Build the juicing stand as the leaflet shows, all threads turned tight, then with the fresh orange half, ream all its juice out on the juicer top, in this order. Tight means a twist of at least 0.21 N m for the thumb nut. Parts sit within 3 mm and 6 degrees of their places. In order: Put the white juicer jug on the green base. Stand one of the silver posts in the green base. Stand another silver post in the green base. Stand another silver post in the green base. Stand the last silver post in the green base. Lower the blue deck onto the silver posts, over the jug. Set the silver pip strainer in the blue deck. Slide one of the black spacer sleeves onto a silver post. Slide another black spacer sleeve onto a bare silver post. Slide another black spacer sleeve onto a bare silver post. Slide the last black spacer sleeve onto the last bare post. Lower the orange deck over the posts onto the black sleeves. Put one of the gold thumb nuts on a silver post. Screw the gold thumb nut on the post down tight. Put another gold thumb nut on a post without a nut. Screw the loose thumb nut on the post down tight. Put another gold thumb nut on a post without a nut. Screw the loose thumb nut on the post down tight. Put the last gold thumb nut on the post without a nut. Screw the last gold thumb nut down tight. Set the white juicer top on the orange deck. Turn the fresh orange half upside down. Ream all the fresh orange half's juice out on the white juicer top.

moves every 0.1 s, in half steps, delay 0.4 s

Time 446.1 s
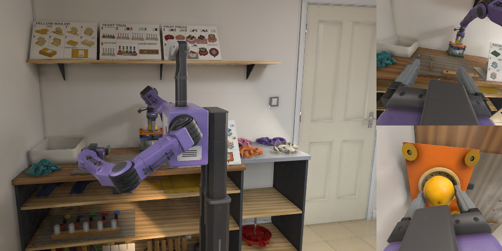C510 R428604784499600501543501410073e436532701 L383594603491500600600500509094e443589485

R500510500498362499500e507500505
R502510501497362497500
R502510501499362497500
R502512501499362497500
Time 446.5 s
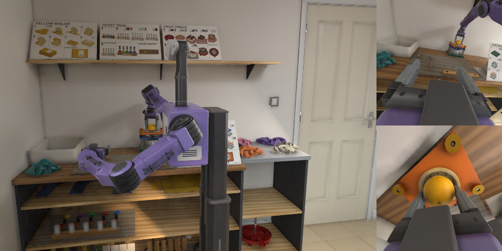C510 R428604783499600501598501481074e438531702 L383593603491500600600500509094e443589485

R500512500498362499500
R500510500498362499500
R498512499498362499500
R499510497498362499500e511496505
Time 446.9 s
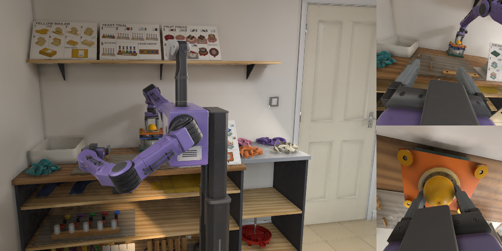C510 R429604783500600501580500560074e439530702 L383593603491500600600500509094e443589485

R497512497498362499500
R498510495498376499500
R499512493498454499500
R499512493497542501492
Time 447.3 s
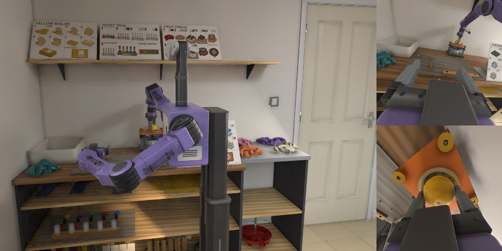C510 R429604784500600501510499600073e443528703 L383593603491500600600500509094e443589485

R499512493497606501500
R500510494496630500500
R500510496497636501500
R502508494497638501500
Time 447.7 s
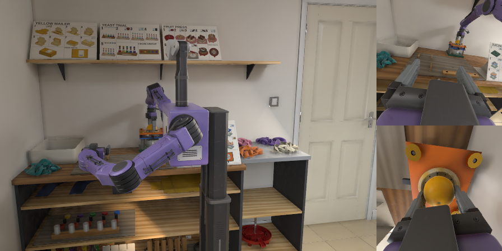C510 R429604784500600502457499590073e444527704 L383593603491500600600500509094e443589485

R502508494498638499500e480514496
R502508494497638501500e482514497
R500508496497638501500e484516498
R500508496497638501500
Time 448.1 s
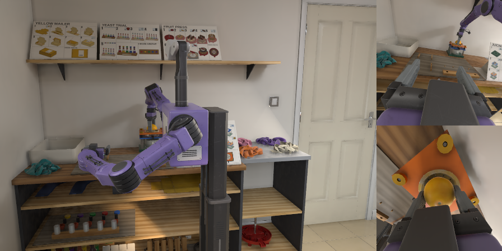C510 R428604784500600501531499595072e442528703 L383594603491500600600500509094e443589485

R499508497497638501500
R501508498498636499500
R501508498498636499500
R501506498498636499500
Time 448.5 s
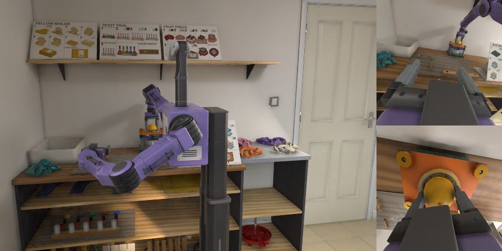C510 R428604784500600501592500540072e439530702 L383594603491500600600500509094e443589485

R501508498499638502500
R503506497499638502500e486510498
R503508497500638500500
R503506497498622499500
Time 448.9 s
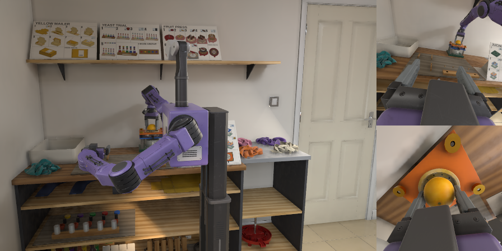C510 R428604784500600500595500469072e438531702 L383594603491500600600500509094e443589485

R504508495498546499492
R504506495496464498500
R504506495496440498500
R502506494496460500500
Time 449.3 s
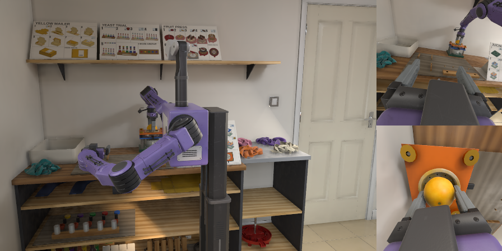C510 R428604784500600501532501405072e436533701 L383594603491500600600500509094e443589485

hold
hold
hold
R502508494498498499500
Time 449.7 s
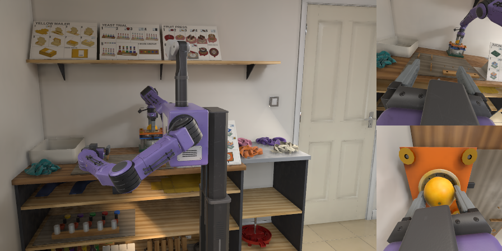C510 R428604784500600501539501408071e436533701 L383594603491500600600500509094e443589485

hold
hold
hold
R502510494498454499500
